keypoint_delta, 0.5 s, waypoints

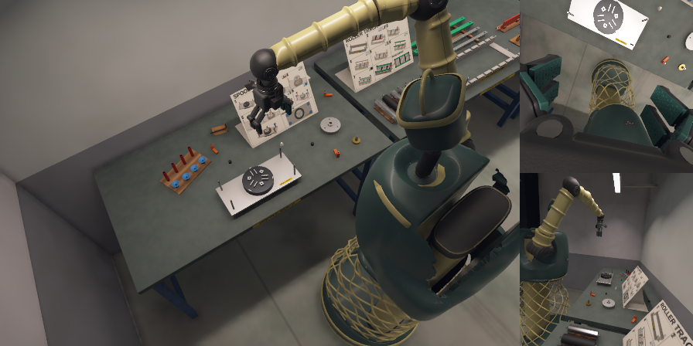R -55 880 795, 0 100 0, 79 0 61, 112. Base. Camera 2289, -9 83 55, 99 11 0

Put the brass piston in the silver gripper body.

R609633589517500484484499519 B500500500
